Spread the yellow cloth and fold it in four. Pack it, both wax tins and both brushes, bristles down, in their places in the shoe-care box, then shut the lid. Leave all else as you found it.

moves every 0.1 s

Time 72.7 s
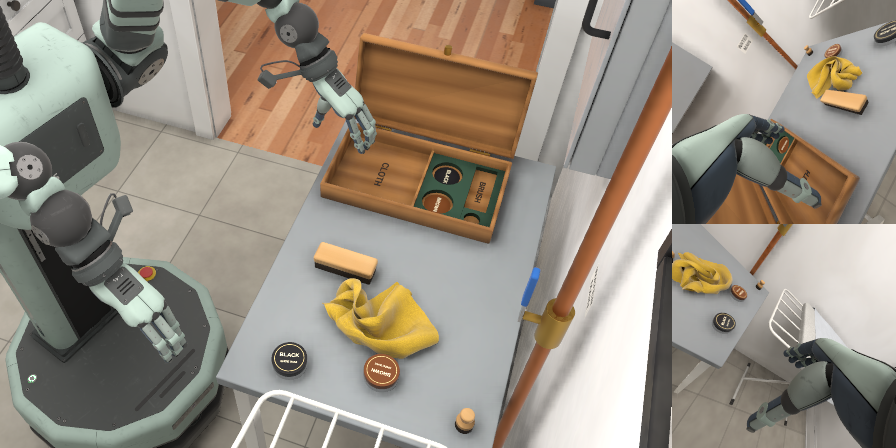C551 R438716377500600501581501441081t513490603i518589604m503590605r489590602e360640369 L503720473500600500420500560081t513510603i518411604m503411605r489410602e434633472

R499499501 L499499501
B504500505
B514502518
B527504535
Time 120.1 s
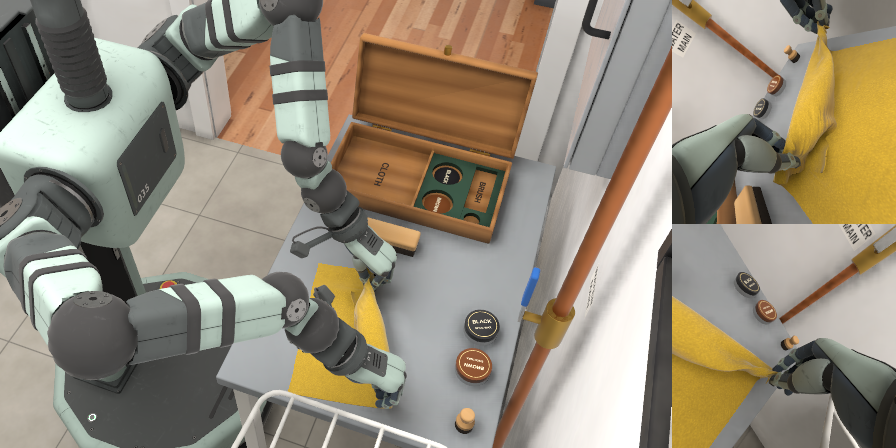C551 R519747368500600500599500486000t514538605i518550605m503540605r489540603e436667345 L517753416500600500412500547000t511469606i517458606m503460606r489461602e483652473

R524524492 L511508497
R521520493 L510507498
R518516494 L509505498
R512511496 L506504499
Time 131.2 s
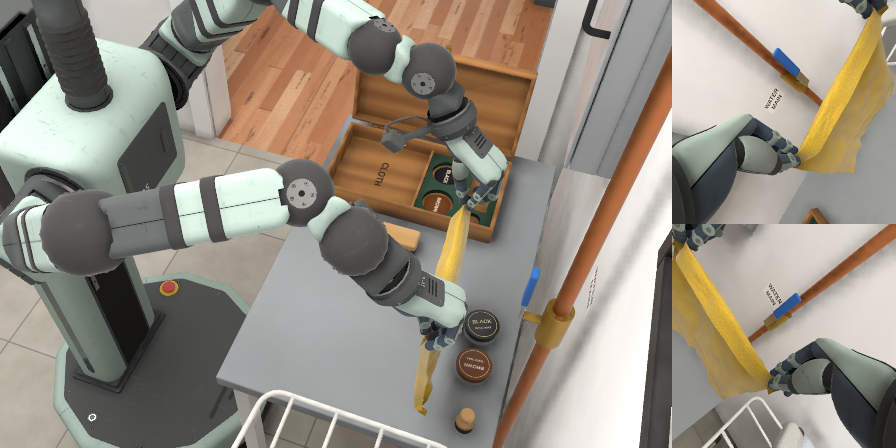C551 R529690362500600500600500491000t513534606i519545606m504543607r489538603e435646363 L547691411500600501417499555000t513468606i518457606m504458605r489461602e475642476

R499499501
hold
hold
hold
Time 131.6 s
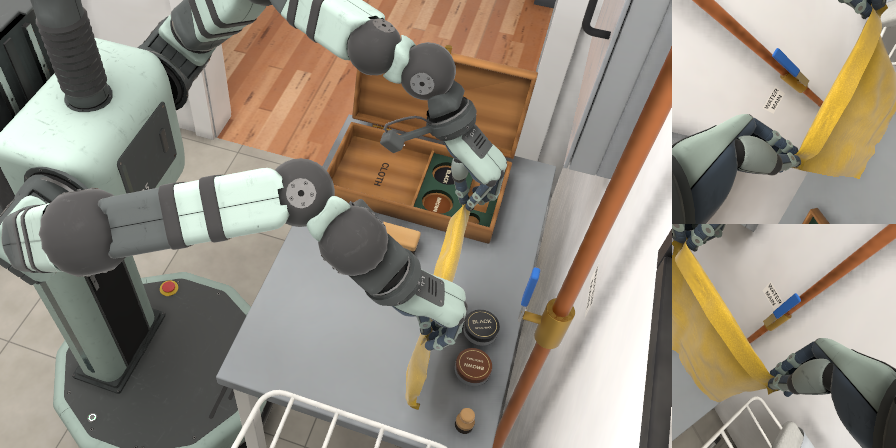C551 R530690362500600500600500491000t513534606i519545606m504543607r489538603e436646363 L547691411500600501417499555000t513468606i518457606m504458605r489461602e475642476

hold
hold
hold
hold
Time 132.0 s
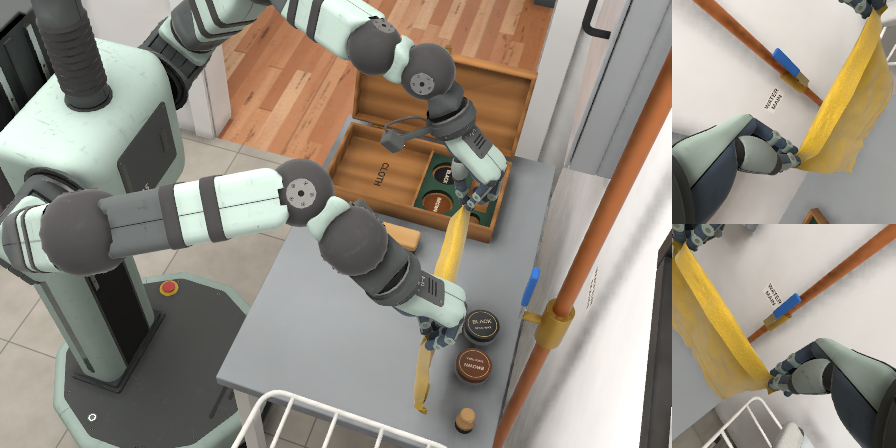C551 R530690362500600500600500491000t513534606i519545606m504543607r489538603e436646363 L547691411500600501417499555000t513468606i518457606m504458605r489461602e475642476

hold
hold
hold
hold
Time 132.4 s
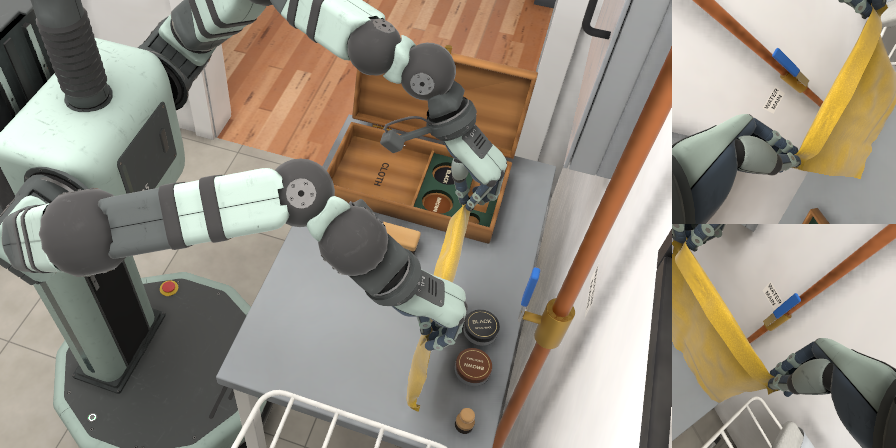C551 R530690362500600500600500491000t513534606i519545606m504543607r489538603e436646363 L547691411500600501417499555000t513468606i518457606m504458605r489461602e475642476

hold
hold
hold
hold
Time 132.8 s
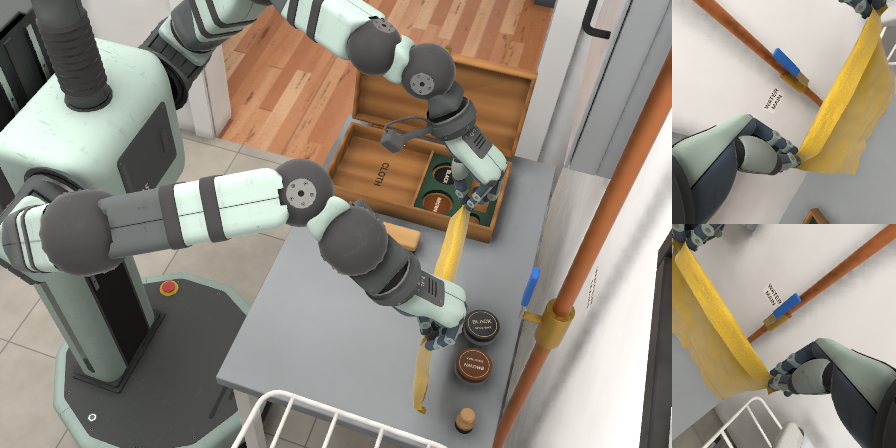C551 R530690362500600500600500491000t513534606i519545606m504543607r489538603e436646363 L547691411500600501417500555000t513468606i518457606m504458605r489461602e475642476

hold
hold
hold
hold
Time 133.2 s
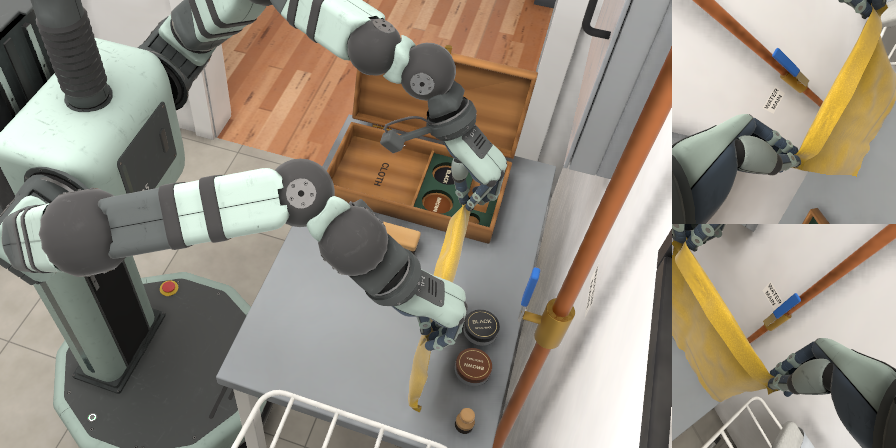C551 R530690362500600500600500491000t513534606i519545606m504543607r489538603e436646363 L547691411500600501417500555000t513468606i518457606m504458605r489461602e475642476

hold
hold
hold
hold
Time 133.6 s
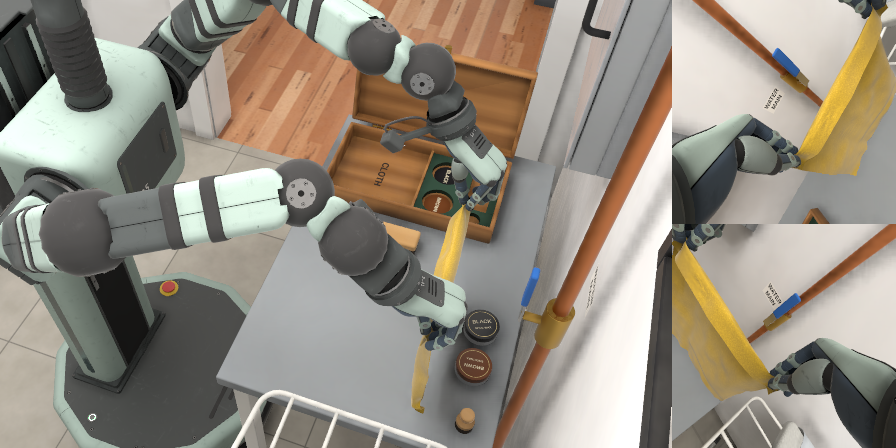C551 R530690362500600500600500491000t513534606i519545606m504543607r489538603e436646363 L547691411500600501417499555000t513468606i518457606m504458605r489461602e475642476

hold
R497506502 L497505502
R494514502 L495512504
R490525503 L491523506500500501500
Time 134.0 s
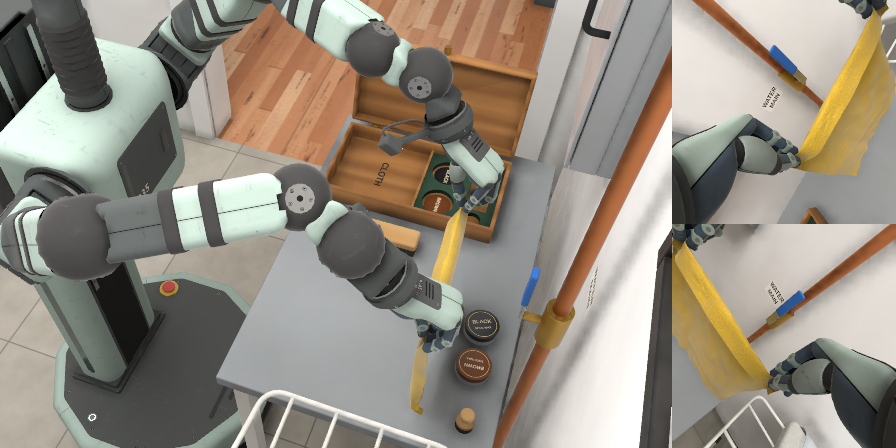C551 R529693362500600500600500491000t513534606i519545606m504543607r489538603e434647361 L547693412500600501417499555000t513468606i518457606m504458605r489461602e475642477

R485534505500500501500e494512480 L486531508
R478540508500500504500e493513479 L477538510502500503500
R471542511500500506500 L470540512503500505500
R464543514501500508500 L464541514504500506500
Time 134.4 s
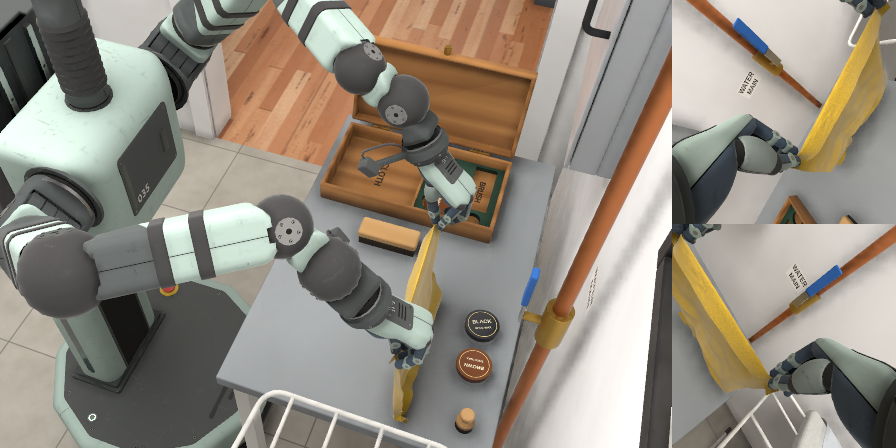C551 R520709365496600500599504491000t513534606i519545606m504543607r489538603e430651353 L538709415496600503417494555000t513468606i518457606m504458605r489461602e476641482

R460543515501500509500 L461541516505500507500e505501510
R459542515501500509500 L459541516505500507500
R461540515501500508500 L460541515504500507500
R463538514501500506500 L463537515503500505500
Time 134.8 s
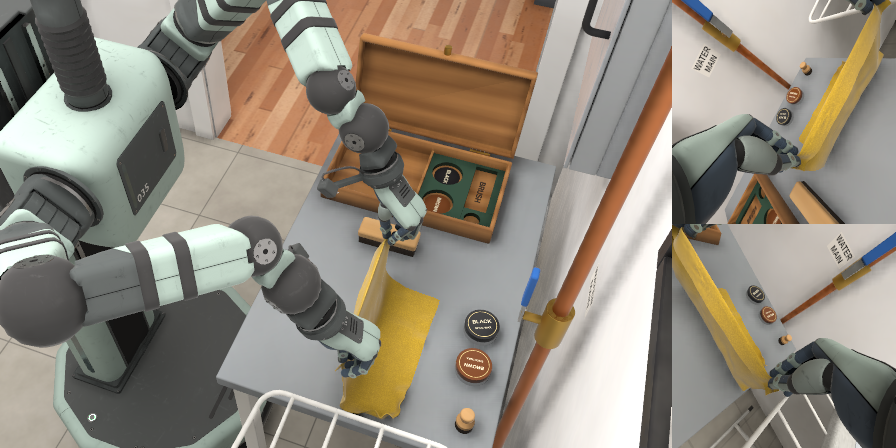C551 R503727371484599501598517491000t513534606i519545606m504543607r489538603e426654347 L521726421486599510418483555000t513468606i518457606m504458605r489461602e477641486

R465535513 L465534514502500503500
R466532513500499502500 L466532513
R468530512 L468530512
R469529512e497514490 L469529512
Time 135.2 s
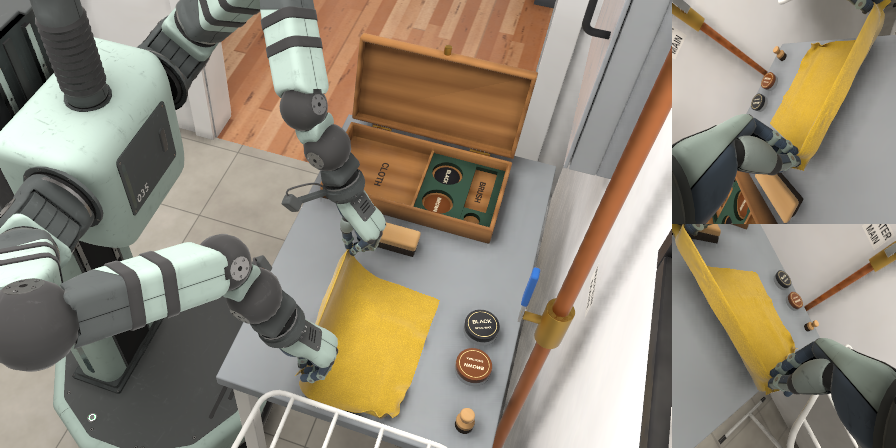C551 R489741376480598501598520491000t513534606i519545606m504543607r489538603e423658342 L507740427484598511419480554000t513468606i518457606m504458605r489461602e479642486

R469528512 L469528513
R471524511 L471524512
R474521510 L474520510
R478518508 L479518509
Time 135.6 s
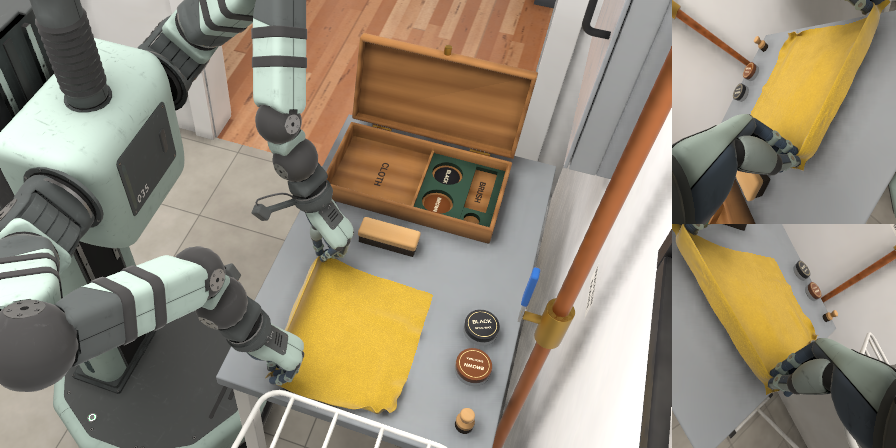C551 R477752380480598502598520491000t513534606i519545606m504543607r489538603e422663339 L495751431484598511419480554000t513468606i518457606m504458605r489461602e479644482

R484515506 L484515507
R491511504 L491511504
R495508502 L495508503
L498504502
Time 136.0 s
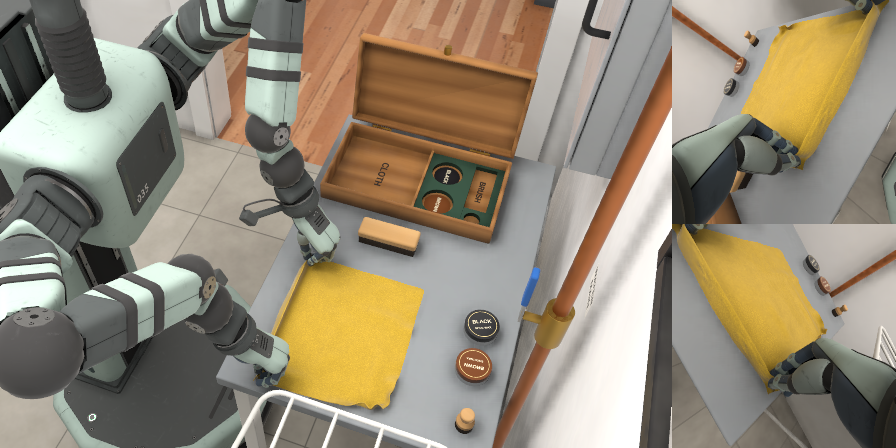C551 R472757381480598502598520491000t513534606i519545606m504543607r489538603e423665339 L490756433483598511419480554000t513468606i518457606m504458605r489461602e480646479

hold
hold
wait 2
Rt501512495i498493497m500495497r500501500 Lt501487496i499507498m500501499r500499500
R499499501t500502498i499501499m499504499r499510501 Lt500497498i500498500m500494500r499492501
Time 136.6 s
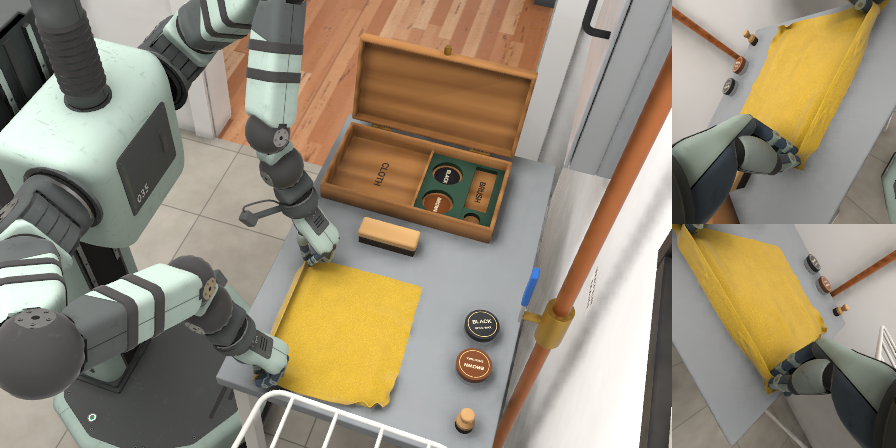C551 R472757381480598502598520491000t513534606i518545606m504543606r489539603e423665338 L490757433483598511419480554000t513468606i518457606m504458605r489461602e480646479

R499498501t500489499i499512500m499515500r499517501 L499499501t500509499i500487501m500488500r499484501
Rt500484499i500514499m500517499r500516500 L499498501t500514499i500484500m500484500r500480500
R500498502t500484499i500514499r501515500 Lt500514499i499484499m500486500
R499498502i500507499r501508499 L500498501t500508500i500491499m500492500r501492499
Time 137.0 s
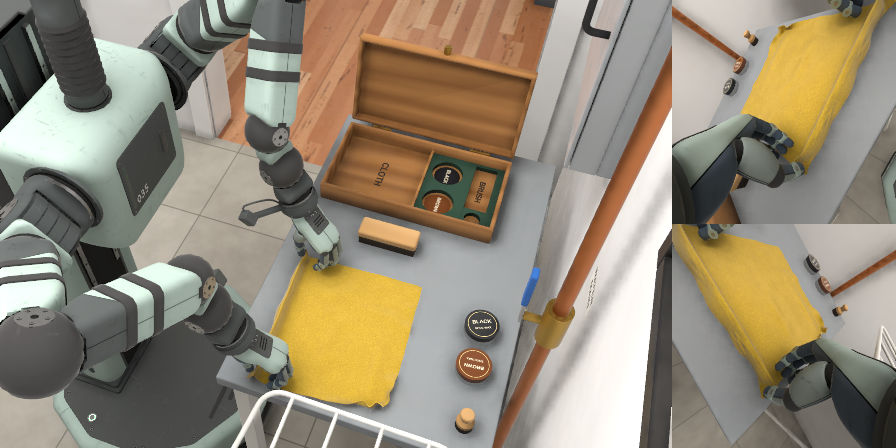C551 R472757382480598502598520491027t513520604i518559605m503559605r489559603e423665339 L490756433483598512419480554026t512480604i518441606m504441605r489441603e480646479

R498496500501500502500t500496500i500503500 L499497503501500502500
R496494499502500504500 L498494504502500505500
R495489498503500507500 L497489505502500508500
R495484498503501509500t500501500 L498484506503499509500
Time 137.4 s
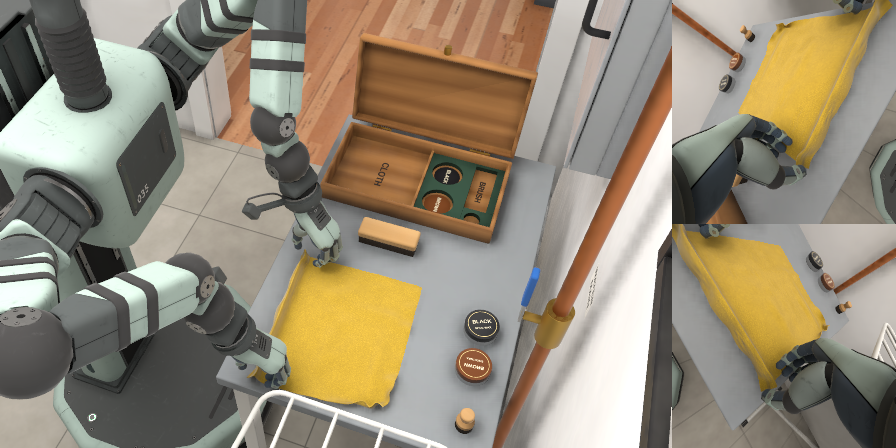C551 R470754381473596505596528492031t513517604i518561605m503560605r490561602e421664338 L489753434475596514421471554030t512482605i518439606m504440605r490439602e480644483

R501479496502502507500 L504479505502499507500
R509477493501503502500 L512477501500498502500
R521478488499504493500 L524479497497495494500
R531480484496506486500 L534481493495493487500
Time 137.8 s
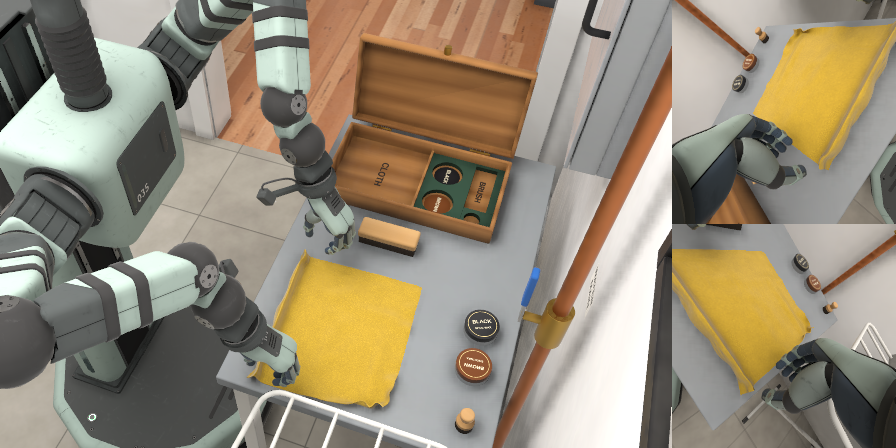C551 R476745377475597506596525487030t513518604i518561605m503560605r490561602e417660339 L496744434476596512417474550030t512482605i518439606m504440605r490439602e478641489

R535483483494508483500e501501499 L538483492493493483500
R534485484494507483500 L537485492493493482500
R526489488496505486500 L529489494494495486500e501501495
R517492492497504490500 L519493496496497491500e503503496
